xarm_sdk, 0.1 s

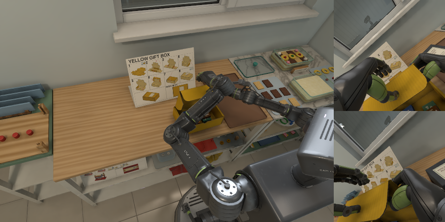R 603 -43 191, 19 96 -20, 98 -19 2, 5, tips 15 29 123, 21 47 124, 5 50 122, -12 52 122, -28 55 110. L 579 2 248, 28 -1 -96, -96 6 -28, 54, tips 16 -11 124, 21 -79 125, 4 -79 125, -12 -80 122, -27 -82 109. Base. Camera -2 466 980, 53 -24 -82, -31 -95 7
right.set_servo_cartesian([602.7, -43.3, 190.8, 173.1, -78.4, 86.1])
right.set_gripper_position(43)
right.move_thumb(15.1, 28.8, 123.2)
right.move_index(20.9, 46.9, 124.0)
right.move_middle(4.8, 50.2, 122.4)
right.move_ring(-12.1, 52.4, 121.7)
right.move_little(-27.6, 55.3, 110.2)
left.set_servo_cartesian([578.8, 2.0, 248.3, -164.0, 0.2, -93.6])
left.set_gripper_position(475)
left.move_thumb(15.6, -10.8, 124.5)
left.move_index(21.1, -79.5, 125.3)
left.move_middle(3.8, -79.4, 125.2)
left.move_ring(-12.4, -79.6, 121.6)
left.move_little(-27.1, -81.8, 109.1)
base.move(0.0, 0.0, 0.0)

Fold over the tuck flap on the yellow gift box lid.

right.set_servo_cartesian([603.4, -42.8, 186.4, 178.8, -77.9, 80.7])
right.set_gripper_position(0)
right.move_thumb(15.1, 41.8, 119.7)
right.move_index(20.4, 40.4, 120.9)
right.move_middle(4.8, 47.7, 120.9)
right.move_ring(-12.1, 50.4, 121.2)
right.move_little(-27.6, 52.8, 109.7)
left.set_servo_cartesian([578.9, 2.0, 245.4, -164.1, 0.4, -93.6])
left.move_thumb(14.6, -10.2, 124.5)
left.move_index(21.0, -79.5, 125.3)
left.move_middle(3.4, -79.4, 125.2)
left.move_ring(-12.7, -80.3, 121.8)
left.move_little(-27.1, -82.0, 109.1)
